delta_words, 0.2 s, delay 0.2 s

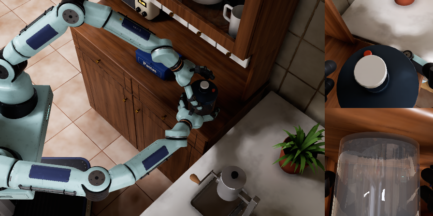R 187 1423 965, 42 36 83, -89 0 45, 130, tips 0 -78 176, 15 75 178, -15 75 178. L 192 1325 962, 65 75 -14, -29 7 -96, 137, tips 0 80 177, 15 -76 179, -15 -84 178. Camera 1479, 1 83 55, 100 -1 0

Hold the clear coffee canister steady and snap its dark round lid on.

R left 4 up 3 near 7 open 5t500497500i500505500m500505500 L left 5 up 5 away 1 open 5t500504500i500494499m500501500
